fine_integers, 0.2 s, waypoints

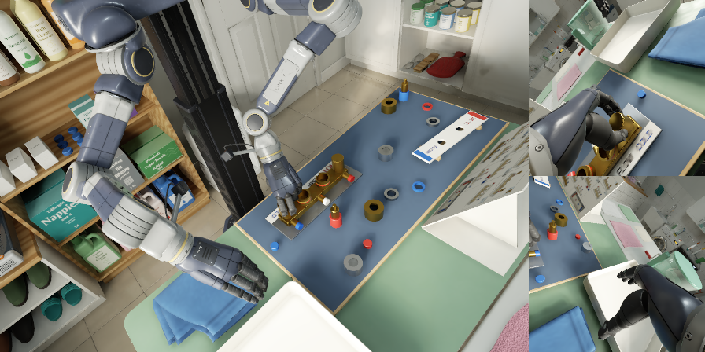R 542 -337 190, 0 0 -100, 82 57 0, 96, tips 15 -12 123, 21 106 124, 4 106 125, -13 107 122, -28 104 102. L 414 -107 82, -1 1 -100, -93 36 1, 27, tips 16 -25 124, 23 -67 125, 5 -67 125, -10 -43 56, -22 -41 51. Base. Camera 894 -388 780, -62 33 -71, 64 74 -22
54174,-33739,19035,-14508,-27833,-21,9600,1497,-1204,12306,2110,10564,12424,397,10633,12532,-1253,10669,12162,-2814,10437,10222,41436,-10724,8219,17818,-25852,-141,2674,1619,-2499,12417,2344,-6689,12522,481,-6658,12488,-1037,-4320,5560,-2188,-4132,5087,0,0,0

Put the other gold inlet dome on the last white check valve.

54154,-33734,19043,-14509,-27831,-19,9600,1492,-1200,12307,2113,10562,12425,393,10631,12533,-1256,10666,12164,-2816,10434,10224,41523,-10656,8261,11545,-29190,-39,1194,1807,-6103,10917,2091,-4759,11834,512,-4895,11713,-1014,-4267,5563,-2144,-4128,5084,5,1,0
